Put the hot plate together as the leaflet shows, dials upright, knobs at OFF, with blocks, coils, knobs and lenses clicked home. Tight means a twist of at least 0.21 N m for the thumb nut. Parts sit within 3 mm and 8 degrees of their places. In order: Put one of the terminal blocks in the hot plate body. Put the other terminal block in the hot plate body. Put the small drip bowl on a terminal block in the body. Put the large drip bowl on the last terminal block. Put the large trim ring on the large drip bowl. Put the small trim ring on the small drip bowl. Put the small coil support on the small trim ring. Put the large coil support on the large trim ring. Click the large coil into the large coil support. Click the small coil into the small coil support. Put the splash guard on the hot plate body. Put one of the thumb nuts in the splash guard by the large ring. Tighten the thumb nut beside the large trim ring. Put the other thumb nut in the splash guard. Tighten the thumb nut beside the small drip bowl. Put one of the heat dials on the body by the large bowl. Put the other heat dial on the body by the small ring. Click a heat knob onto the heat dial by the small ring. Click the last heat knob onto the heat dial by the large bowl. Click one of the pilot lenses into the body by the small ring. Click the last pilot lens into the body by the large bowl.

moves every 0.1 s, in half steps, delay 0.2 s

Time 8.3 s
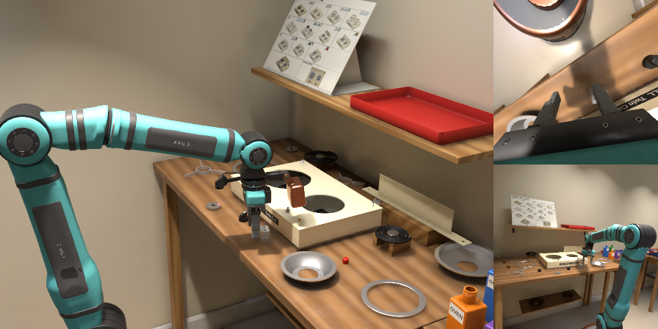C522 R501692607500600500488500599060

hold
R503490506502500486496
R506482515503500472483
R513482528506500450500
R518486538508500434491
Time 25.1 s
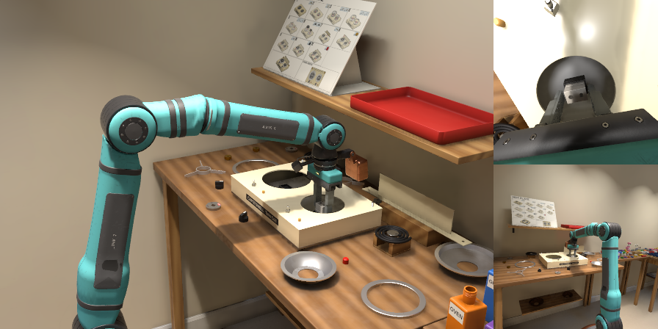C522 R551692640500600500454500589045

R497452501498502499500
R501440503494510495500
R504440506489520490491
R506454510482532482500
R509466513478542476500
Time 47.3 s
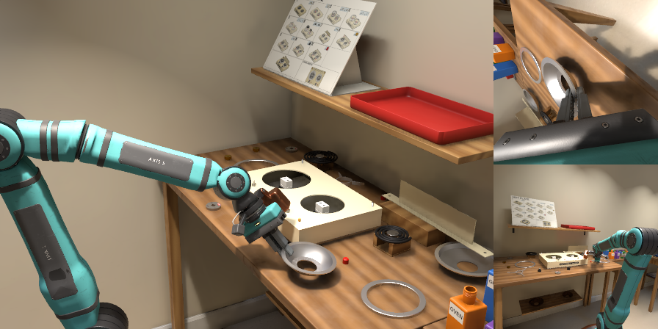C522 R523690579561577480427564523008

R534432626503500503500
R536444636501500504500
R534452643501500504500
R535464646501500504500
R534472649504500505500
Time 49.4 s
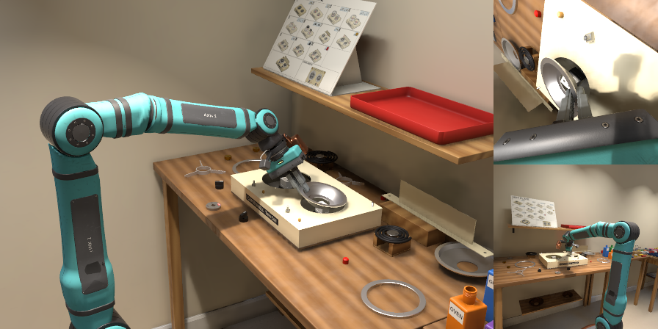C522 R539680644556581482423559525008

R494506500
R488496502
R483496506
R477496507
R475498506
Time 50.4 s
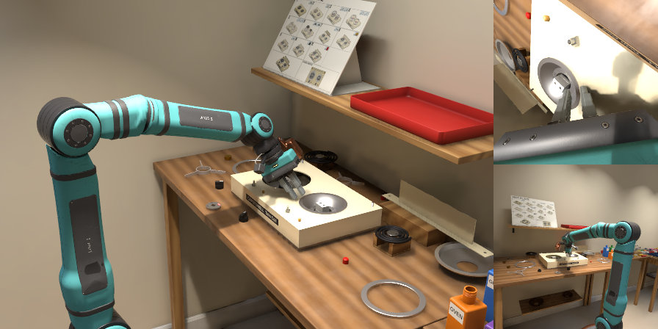C522 R535684645555582482422558525018

R490482501502502499500
R487466498506506498500
R496460487515516495500
R514464472525528492500
R537478456534540489500
R555488442541548488500
R565496436546552488500
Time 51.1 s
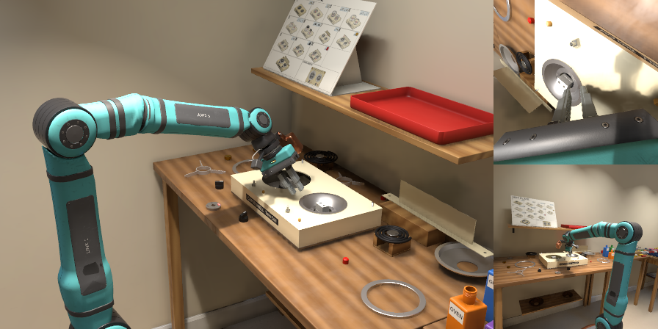C522 R534679644555582484425557533018

R571500434547554487503
R570502434546552489500
R569504436545552490500
R567506438543548490500
R564506441541548491500
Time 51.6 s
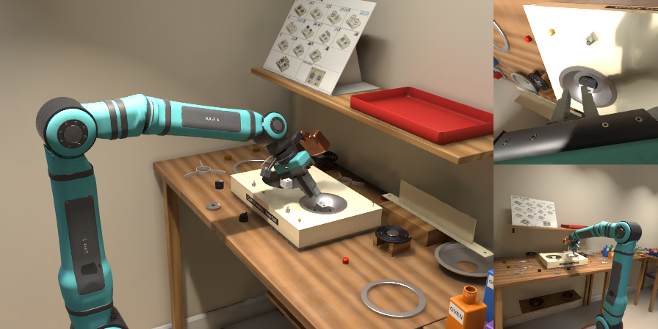C522 R546678633557582489446547570021

R562506442540546492500
R559506445540544493500
R559506446538542494500
R561508446537542494500
R559506445538544494500
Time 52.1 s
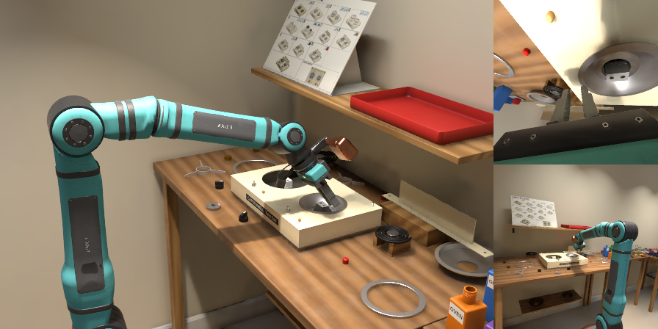C522 R558680622558581494474525593021

R561506445539544494500
R564508442543546496500
R570510436546550496500
R574512430550554497500
R580512429552556497500
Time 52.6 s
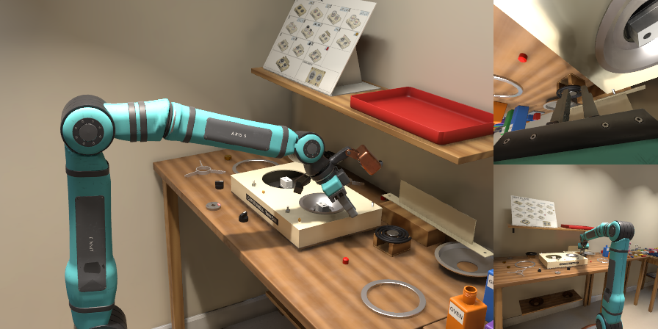C522 R570682612559581498502500600021

R578512429552556498500
R576512432551554498500
R571510435548550499500
R568510439546548500500
R567510441543546501500
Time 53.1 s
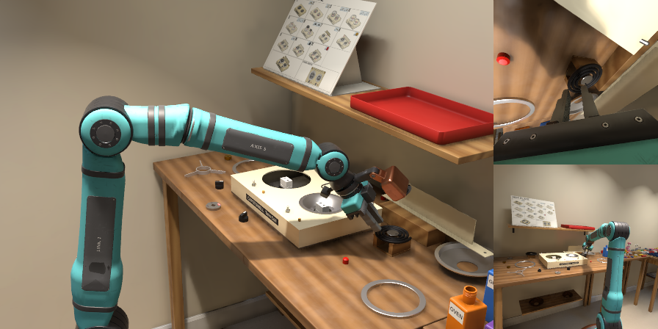C522 R585685599560580504536468587021

R567512441543546502500
R572514438547548503500
R578516434551552504500
R584522434552552504500
R588528437550550504500
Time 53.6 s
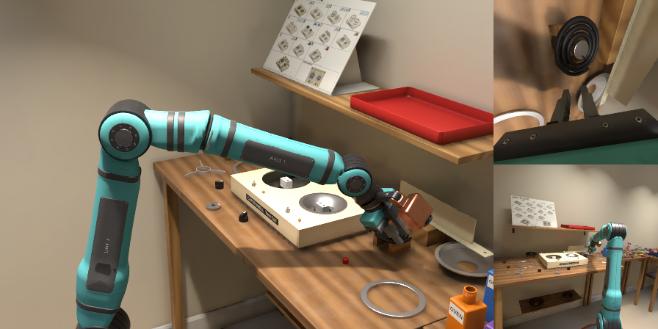C522 R598687588562578509560446559021

R577532451540540504500
R559530468528528502500
R537520485515516501500
R516510494
hold
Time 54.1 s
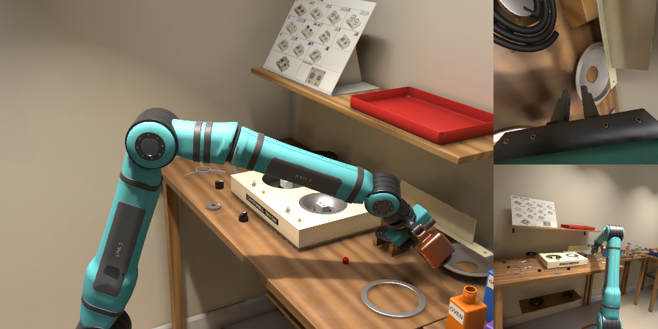C522 R615694577562577514574436519021

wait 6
R496496501
hold
hold
R509510504
R521522509
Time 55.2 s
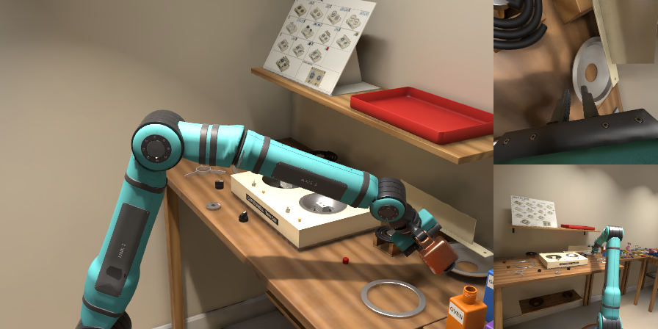C522 R616695576563577514575436516021

R530534511
R528534510
R519524506
hold
hold
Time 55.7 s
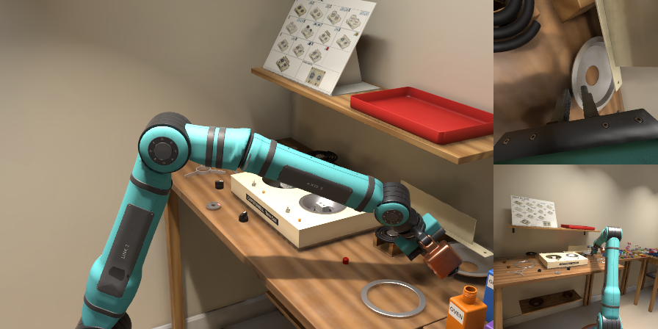C522 R621700578563577514575436516021

R500500500500500498479
hold
hold
hold
hold
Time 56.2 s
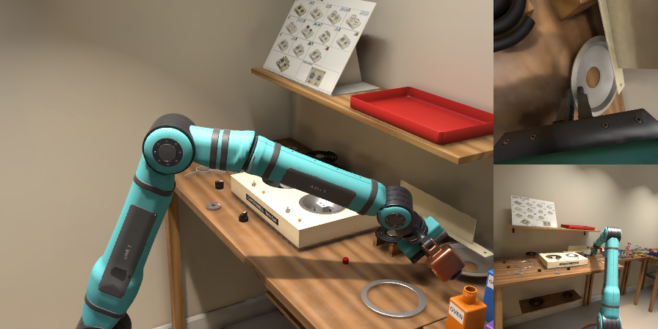C522 R622701578563576514574435516008

hold
R496480499
R492464498
R474458488
R453464480
R434476467
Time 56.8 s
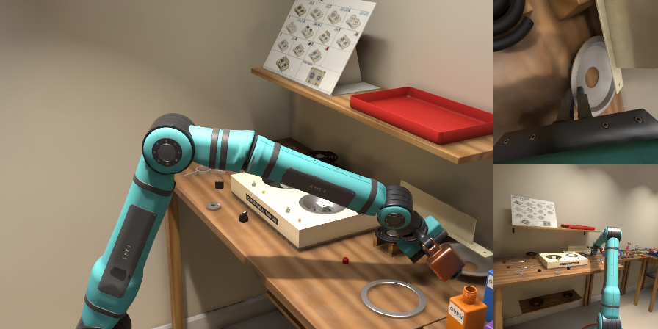C522 R622699578564576514574435516008

R423484461
R417490457500500500500
R414488461
R416470482500494502500
R419446505499488504500
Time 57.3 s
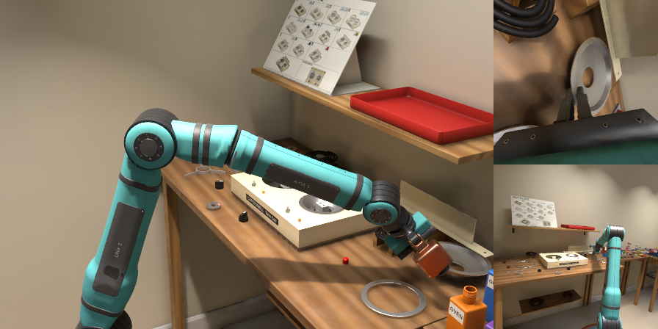C522 R609695571563576514574435516007

R419424541497478505500
R415416570496470507500
R412418596495462509500
R410424612495458509500
R409434624497454509500
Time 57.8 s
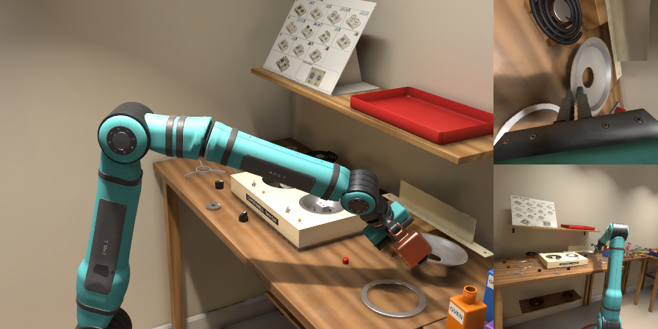C522 R596686574560578518574437524007

R408442630496454509500
R407452634496452507500
R406458635499452506500
R404468635499450504500
R402474637499450504500
